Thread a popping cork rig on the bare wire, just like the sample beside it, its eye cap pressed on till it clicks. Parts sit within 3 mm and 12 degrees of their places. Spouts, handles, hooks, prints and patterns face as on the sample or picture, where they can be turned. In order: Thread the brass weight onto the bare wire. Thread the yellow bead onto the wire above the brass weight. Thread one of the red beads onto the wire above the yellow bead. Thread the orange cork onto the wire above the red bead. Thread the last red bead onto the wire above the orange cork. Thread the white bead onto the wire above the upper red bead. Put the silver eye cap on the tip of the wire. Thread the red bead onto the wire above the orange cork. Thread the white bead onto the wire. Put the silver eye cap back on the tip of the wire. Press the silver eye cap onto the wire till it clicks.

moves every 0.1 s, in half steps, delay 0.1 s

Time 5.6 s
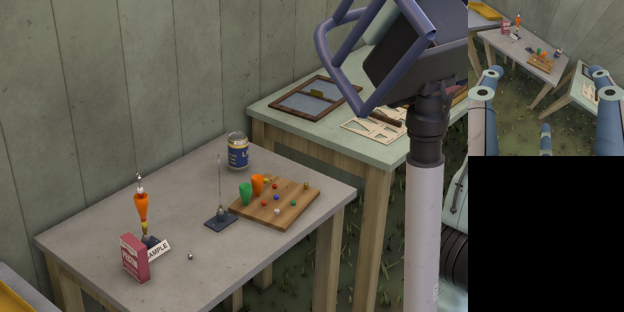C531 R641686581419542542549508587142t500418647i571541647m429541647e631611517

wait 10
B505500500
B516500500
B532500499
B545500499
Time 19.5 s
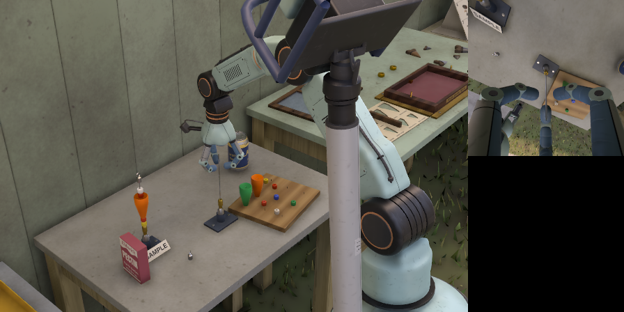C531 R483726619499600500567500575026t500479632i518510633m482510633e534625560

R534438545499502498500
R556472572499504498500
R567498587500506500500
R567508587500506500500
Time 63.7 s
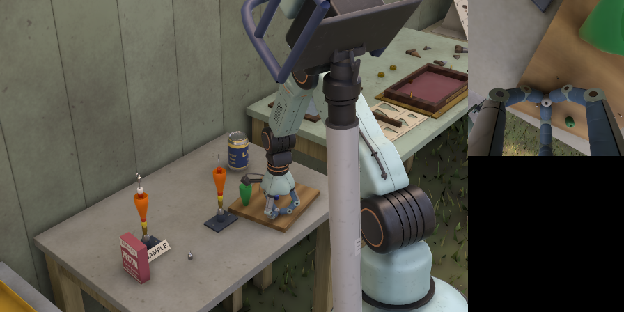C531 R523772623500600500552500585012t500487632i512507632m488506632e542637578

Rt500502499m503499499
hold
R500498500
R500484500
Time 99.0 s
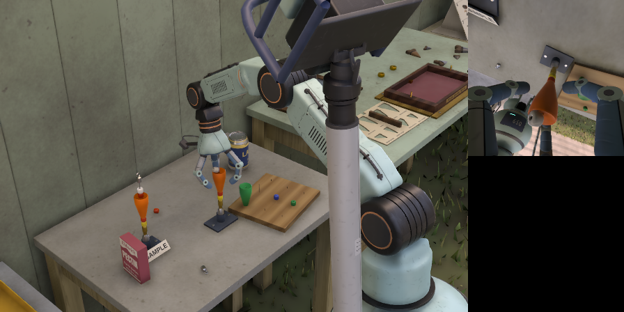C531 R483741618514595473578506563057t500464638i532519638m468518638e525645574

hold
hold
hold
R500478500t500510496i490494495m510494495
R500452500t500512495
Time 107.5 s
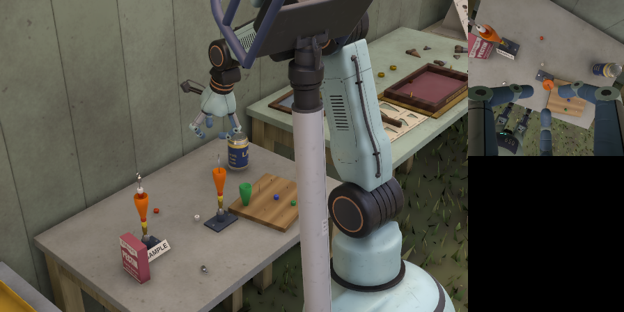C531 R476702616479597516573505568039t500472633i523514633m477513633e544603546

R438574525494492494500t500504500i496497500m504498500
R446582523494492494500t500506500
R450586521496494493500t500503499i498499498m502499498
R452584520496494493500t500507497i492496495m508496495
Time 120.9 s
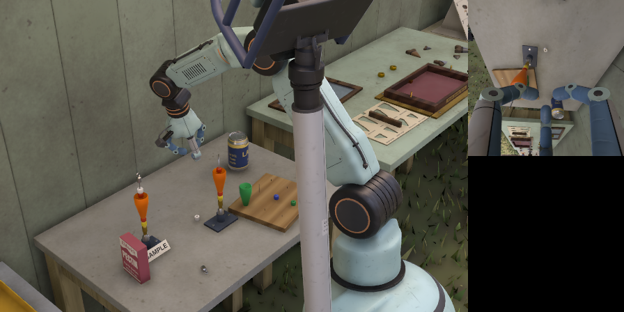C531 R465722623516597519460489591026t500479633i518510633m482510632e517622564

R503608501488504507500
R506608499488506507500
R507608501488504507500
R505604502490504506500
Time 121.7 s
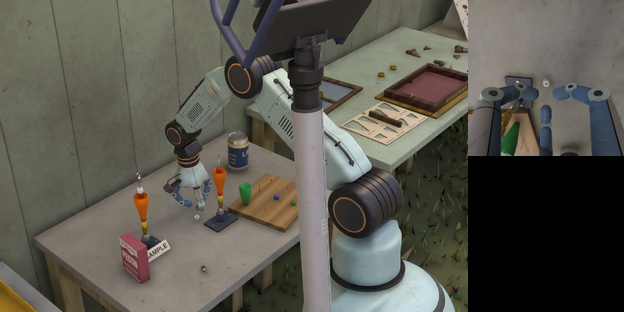C531 R466765623509600500466503594026t500479633i518510633m482510632e507643580

hold
hold
hold
hold
R499510498
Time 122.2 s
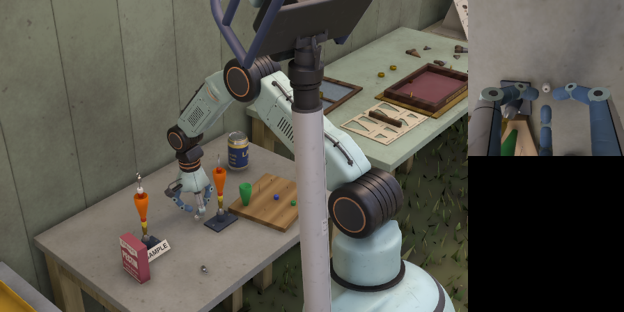C531 R466768623508600499466504594026t500479633i518510633m482510632e506645581

R498520497
R499524498
R499524498
R500522500
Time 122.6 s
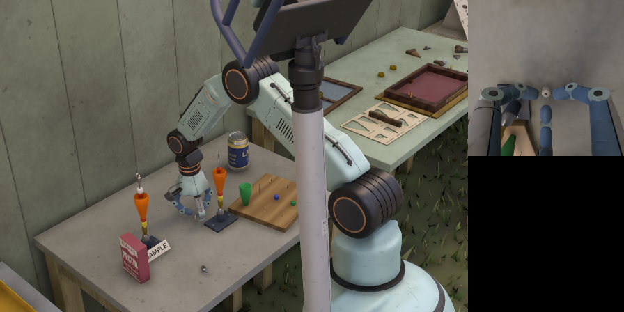C531 R466772623508600499466504594026t500479633i518510633m482510632e505647582

R500518500
R500512500
hold
Ri501501500
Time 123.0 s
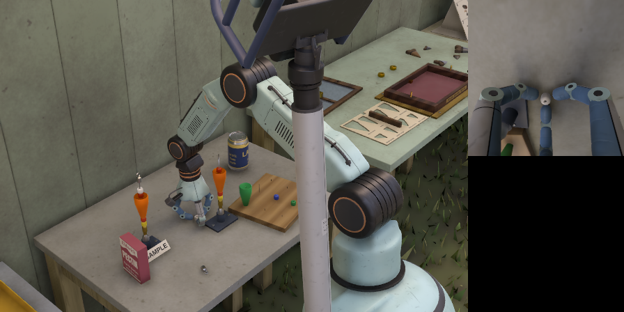C531 R466776623508600499466504594026t500479633i517510633m482510632e504649583

hold
Rt500505500i496498500m504498500
hold
Rt500505500m504498500
Rt500504500i496498500m504497500
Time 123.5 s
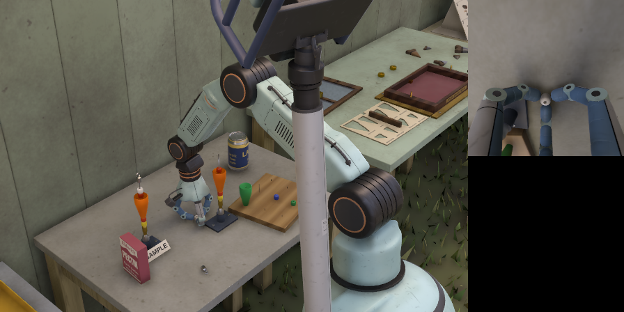C531 R466776623508600499466504594018t500483632i514508632m485509632e504649583

Rt500504500i496498500m504497500
Rt500504500i496498500m504497500
Rt500500499i499499499m502499499
Rt500502497i497498497m504498496
hold
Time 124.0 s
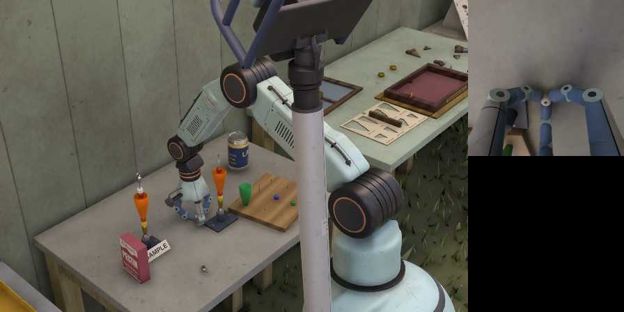C531 R466776623508600499466504594012t500486633i512507633m487507634e504649583

hold
Rt500502499m503498498
hold
hold
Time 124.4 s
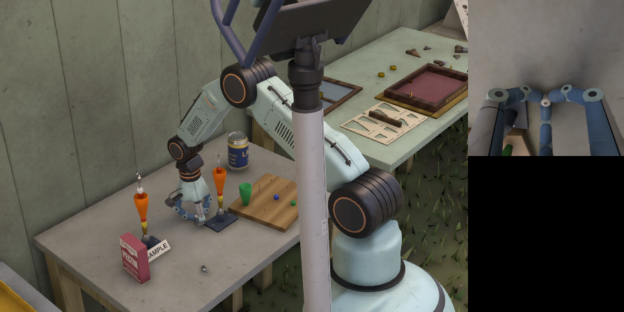C531 R466776623508600499466504594012t500486632i512507632m488507632e504650583

R498482501500504500500
R498462501501508502500
R496434500501516502500
R494412501501522502500
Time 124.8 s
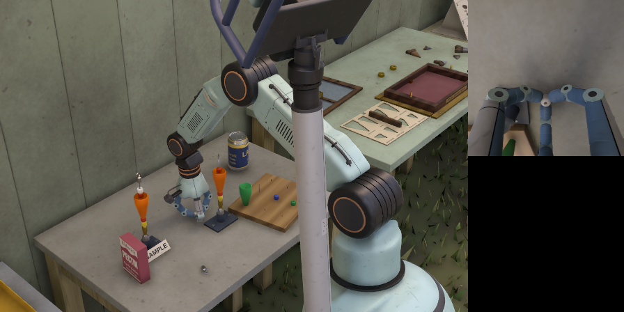C531 R465772623507600499469503595012t500486632i512507632m488507632e505647582

R492398502501524502500
R492392502500526500500
R489390501500528500500
R489390501501528502500
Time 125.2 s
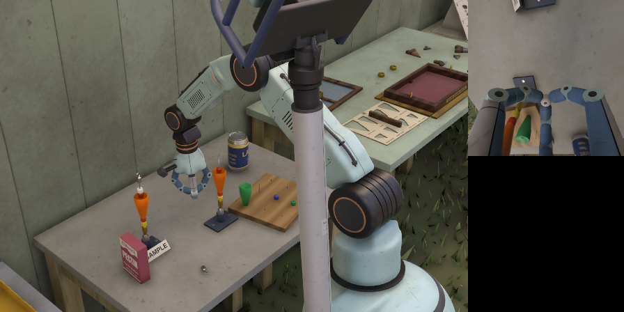C531 R464750623506600499487502599012t500486632i512507632m488507632e511635577

R494392501501528502500
R500396500501530502500
R510410501501534502500
R523430496501536502500
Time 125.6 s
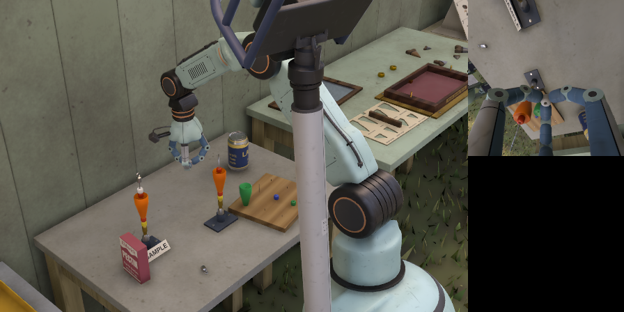C531 R462727623504600499509501600012t500486632i512507632m488507632e517625571

R534450495501538502500
R540466494501538502500
R546480493501538502500
R551488492503538501500
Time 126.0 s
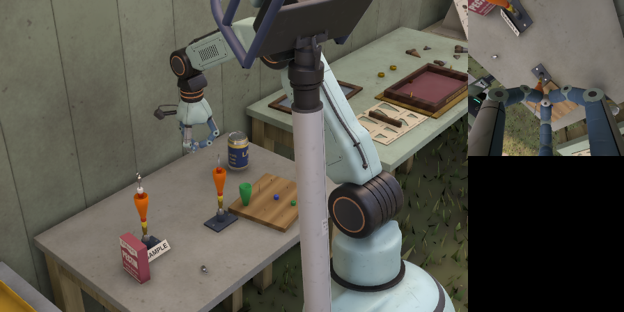C531 R469715622502600499536501593012t500486632i512507632m488507632e524618566

R550494491503536501500
R545498491501532502500
R536498494501524502500
R523500496500518500500
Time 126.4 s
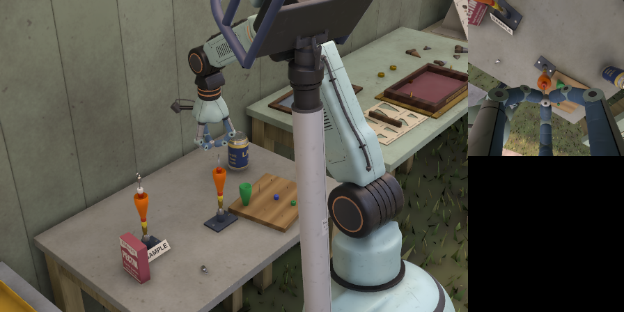C531 R480713620500600500560500580012t500486632i512507632m488507632e531613562

R512500498
hold
hold
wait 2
R499514498
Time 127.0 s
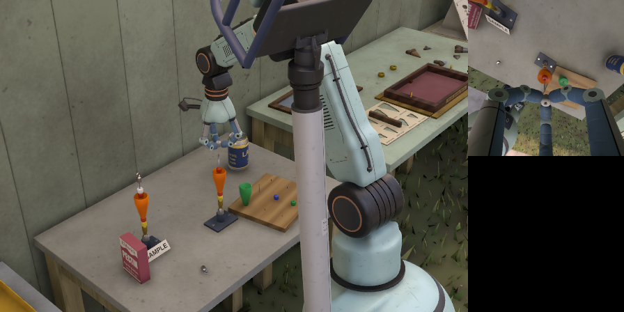C531 R483713620500600500566500575012t500486632i512507632m488507632e533611560

R500526496
R498526497
R499520498
R500518500
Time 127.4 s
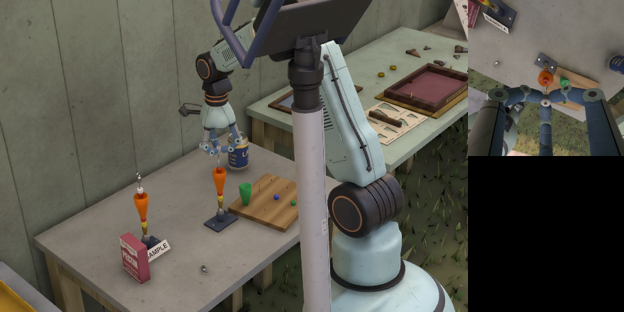C531 R483717619500600500566500575012t500486632i512507632m488507632e532612561

R502520499
R500532500
R500540500
R500540500
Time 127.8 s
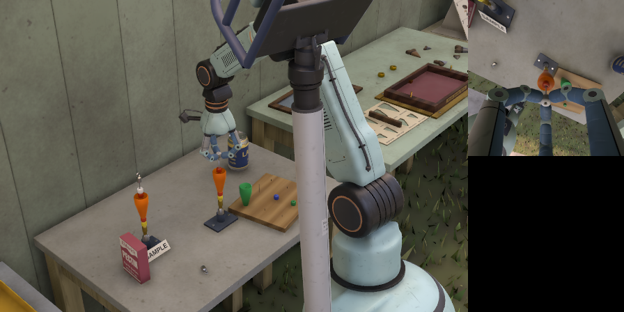C531 R483722619500600500566500575012t500486632i512507632m488507632e531614563

R500534500
R500520500
hold
hold
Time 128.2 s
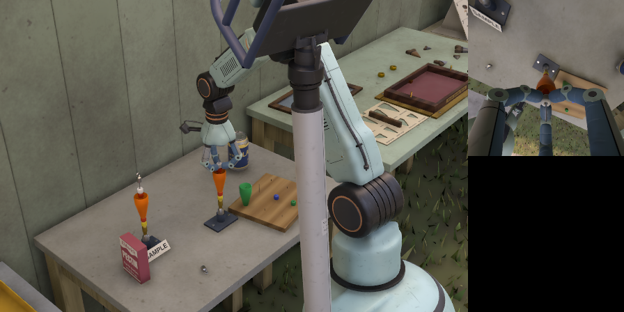C531 R483729619500600500566500575012t500486632i512507632m488507632e529616566

Rt500501499m502499499
Rt500501500i499499500m501500500
Rt500499500i501501500m499500500
Rt500497500i503502500m497501500
hold
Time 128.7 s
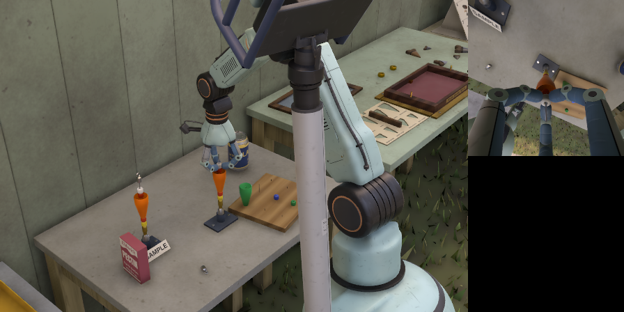C531 R483729619500600500566500575013t500486632i512507632m487507632e529616566

hold
Rt500499500m499501500
hold
Ri501501501
Rt500499501
hold
R500498500t500494500i505503500m495504500
R500484500t500493500i506503500m494504500
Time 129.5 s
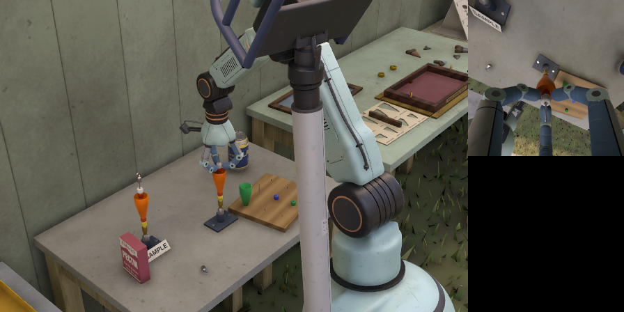C531 R483729619500600500566500575020t500482633i515509633m485508632e529616566

R500466500t500495500
R501440497
R499424489500502500500
R493440458500512500500
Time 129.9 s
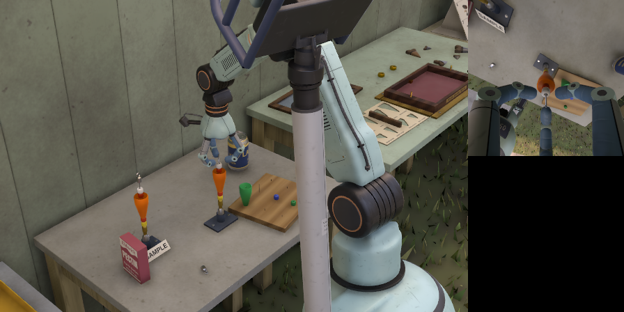C531 R483722619500600500566500575033t500476633i521512633m479512632e531613563

R487470427500520500500
R485510419500526500500
R486544425500528500500
R487568436500528500500
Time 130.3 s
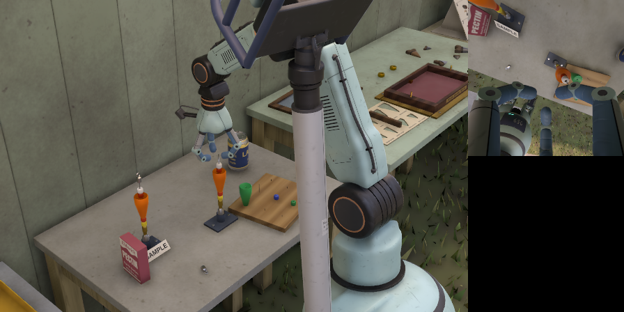C531 R481715606500600501575500566033t500475633i521512633m479512632e535608554

R489580440498528501500
R488586438498528501500
R489584440500528500500
R489582440500528500500
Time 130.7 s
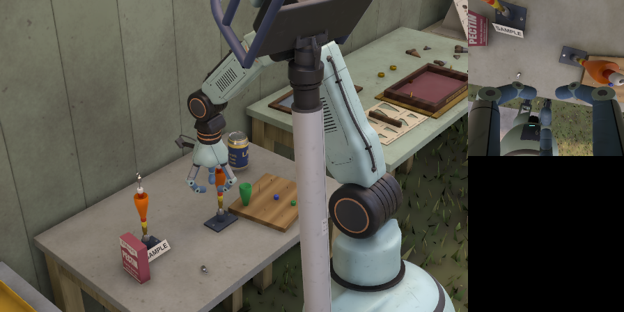C531 R478732592500600500588500548033t500475633i521512633m479512632e530610554

R489584440498528501500
R489584440499528503500
R490584441501528502500
R491580443500526500500
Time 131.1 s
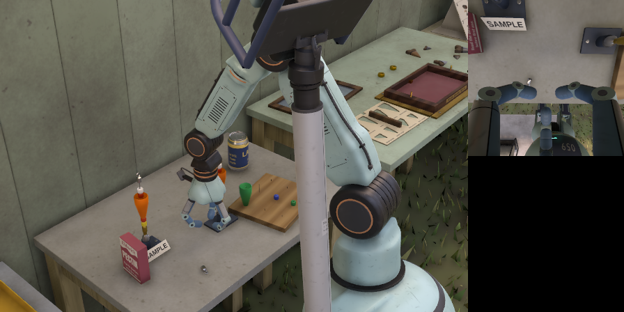C531 R476750579500600500596500528033t500475633i521512633m479512632e519616556

R491570448498524501500
R494554460499518503500
R497534474501512502500
R499516487500506500500
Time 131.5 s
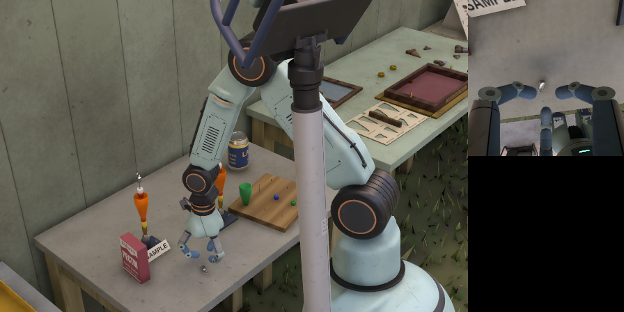C531 R474766568500600500599500511033t500475633i521512633m479512632e508624556

R500506496
hold
hold
hold
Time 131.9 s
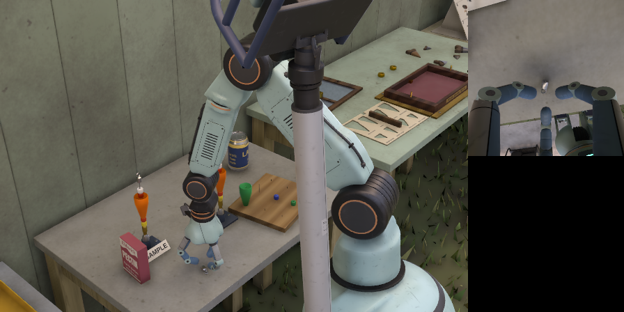C531 R474768567500600501600500508033t500475633i521512633m479512632e506625556

R497510499500502500500
R496520497500504500500
R496526497
R497524499
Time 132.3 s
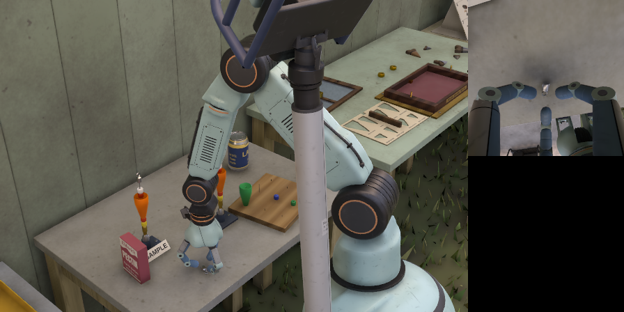C531 R474771566500600500600500507033t500475633i521512633m479512632e505627556

R500524500
R500520500
R500512500
hold
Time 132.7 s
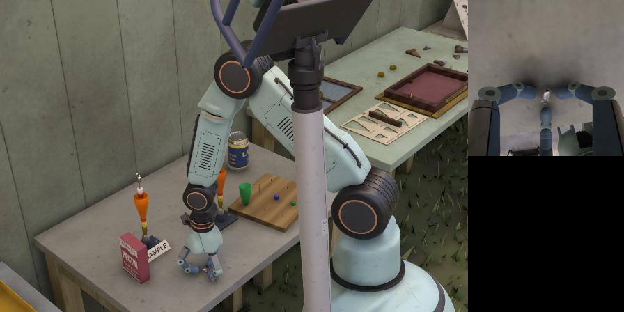C531 R474776566500600500600500507033t500475633i521512633m479512632e501631558

R500500500
hold
Rt500506500i496498500m504498500
hold
Rt500505500i496498500m504498500
Rt500504500i496497500m504497500
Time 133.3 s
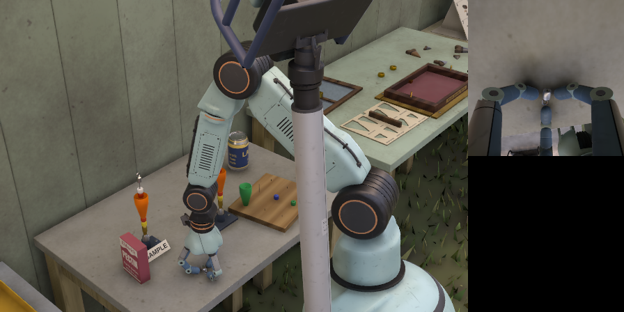C531 R474776566500600501600500507027t500480633i519511633m481511632e501631558

Ri496497500m504497500
Rt500503500i496497500m504498500
Rt500504500i495498500m504498500
Rt500504500i495498500m504498500
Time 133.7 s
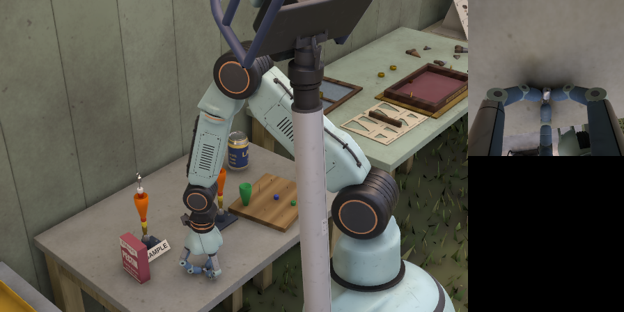C531 R474776566500600501600500507017t500484633i514508633m486508632e501631558

Rt500500499i499500499m500500499
Rt500501498i497498497m503498497
Rt500502498i496497497m504498497
hold
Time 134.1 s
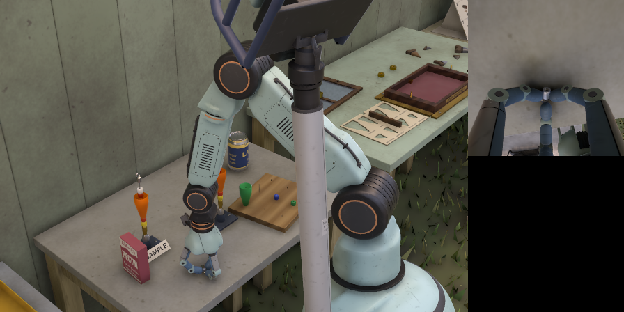C531 R474776566500600501600500507013t500485632i512507633m487507632e501631558

Rm503498499
hold
Ri498497498
Rm502498498
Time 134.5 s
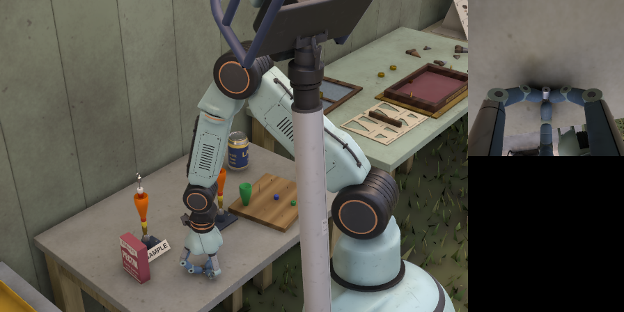C531 R474776566500600501600500507011t500486632i511507632m489507632e501631558

hold
R500498500
R500488500
R500476500
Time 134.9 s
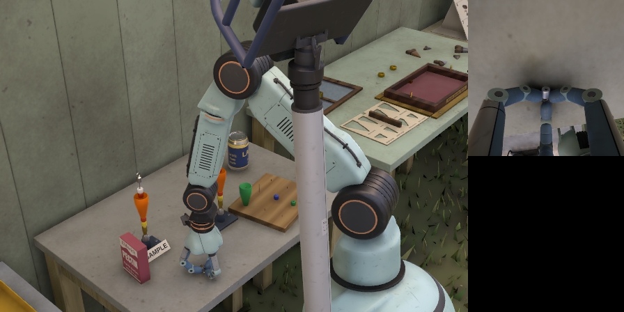C531 R474776566500600501600500507011t500485632i511507632m489507632e501631558

R501458502
R501442506498502501500
R503432517492506502500
R506428527486510503500
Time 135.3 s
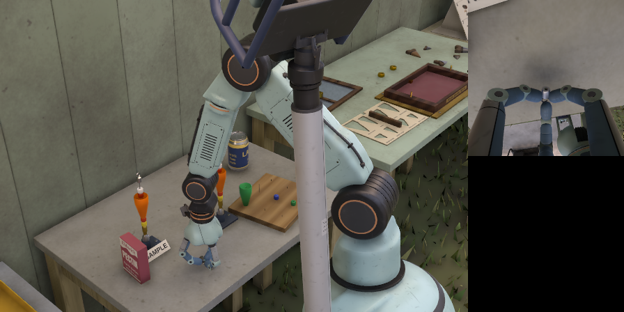C531 R474767567499600500600501506011t500485632i511507632m489507632e507624556

R507420542481514506500
R508412551477518508500
R510408554475520509500
R510408554475518509500
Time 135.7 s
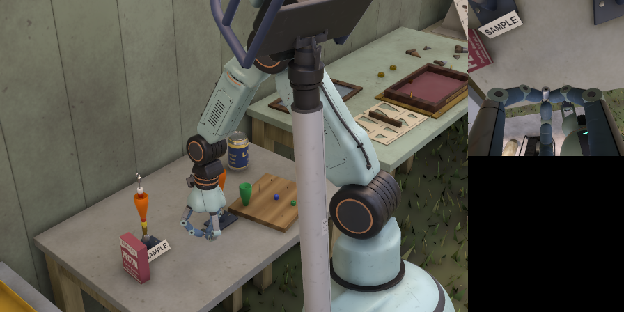C531 R475749574494599487600505496011t500485632i511507632m489507632e521616557

R509410552475518509500
R509412552475520509500t500503498i499497498m501497498
R510412554475520509500
R510414554473518508500
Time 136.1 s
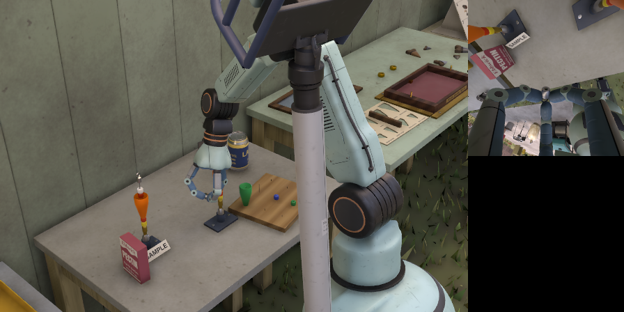C531 R476729586483594470597511480011t500486632i511506632m489507632e532611558

R509418552473518508500
R507430546473520508500
R508458535473520508500
R507484528472522511500
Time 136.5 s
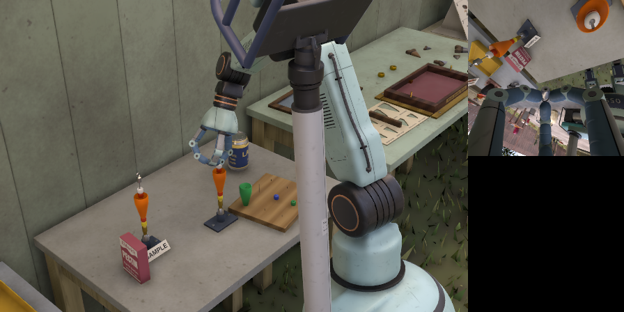C531 R478710596472585455592512464011t500486632i512506632m488505631e537611562

R504498523472522511500
R504502520471520509500
R504504520471520509500
R504504520472522511500i498497498m502500499
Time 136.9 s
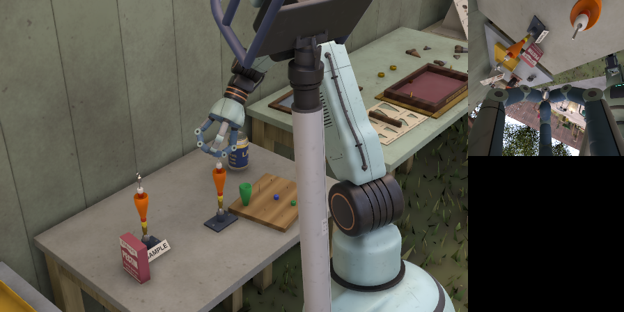C531 R479707601458571444585509448011t500486632i512506632m488505631e537615571

R505504518472522511500
R505504513474522510500
R503504514472522511500
R504504516472520511500
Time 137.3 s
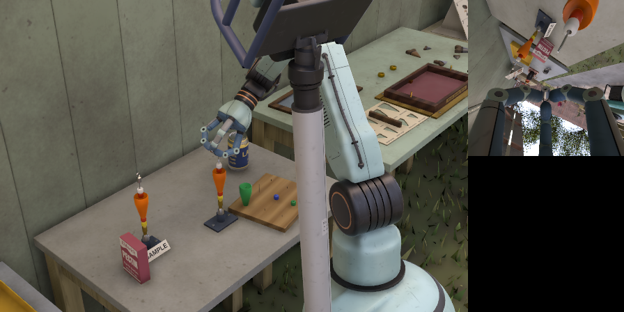C531 R479707605443555439574503433011t500486632i512506632m489506631e539620579

R505504518472520511500
R504502516472522511500
R504502516472522511500
R504504516472522511500
